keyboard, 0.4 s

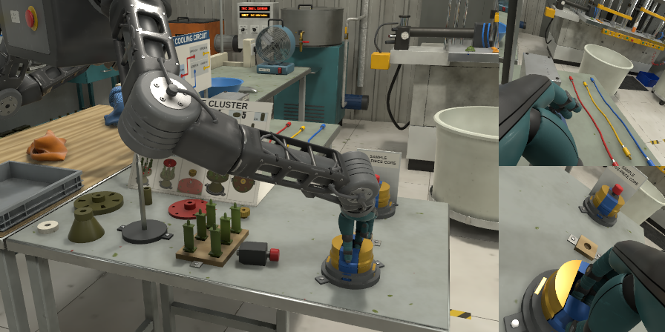R 201 510 892, -2 100 -2, 39 3 92, 20, tips 15 27 125, 24 61 126, 6 62 125, -11 43 56. L -290 293 1632, 73 61 -32, -41 1 -91, 96, tips 15 12 123, 21 -106 124, 4 -106 125, -13 -107 122. Camera 580, 0 34 94, 100 1 0

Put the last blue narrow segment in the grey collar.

R> r19 w1 z38 thumb 0 -19 0 index 0 22 0 middle 0 21 0 ring 1 -1 5
